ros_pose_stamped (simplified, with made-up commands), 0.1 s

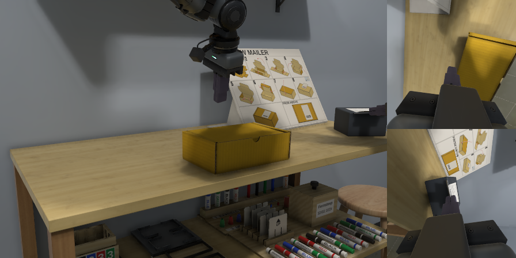R 288 -493 84, 94 -24 -23, 21 -12 97, 0. L 407 -9 145, 31 -17 -94, -95 -5 -31, 0. Base. Camera -326 535 254, 83 -52 -21, -54 -84 0
right_pose: {position: {x: 0.2883, y: -0.4929, z: 0.0842}, orientation: {x: 0.635, y: 0.460, z: 0.396, w: 0.478}}
right_gripper: {position: 0.0003}
left_pose: {position: {x: 0.4068, y: -0.0094, z: 0.1449}, orientation: {x: -0.704, y: 0.687, z: -0.174, w: 0.048}}
left_gripper: {position: 0.0000}
base: {forward: 0.0000, left: 0.0000, turn_left: 0.000}

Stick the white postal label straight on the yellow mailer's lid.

right_pose: {position: {x: 0.2880, y: -0.4914, z: 0.1141}, orientation: {x: 0.630, y: 0.459, z: 0.399, w: 0.484}}
right_gripper: {position: 0.0000}
left_pose: {position: {x: 0.4066, y: -0.0091, z: 0.1451}, orientation: {x: -0.704, y: 0.687, z: -0.173, w: 0.048}}
base: {forward: 0.0000, left: -0.0001, turn_left: 0.000}
